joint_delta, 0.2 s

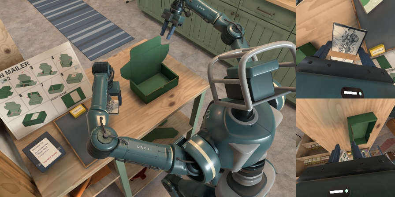R joints 114 22 -94 38 -51 100 -66, 594 -165 1065, 0 50 -87, -100 0 0, 36. L joints 124 46 -113 87 -68 93 -1, 495 272 957, 1 0 -100, 62 78 1, 85. Torso joints 244. Base. Camera -111 542 1761, 49 -40 -77, -65 -76 -2

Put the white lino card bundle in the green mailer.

R500501500501500500500500 L486443535521516493421496 B500500500
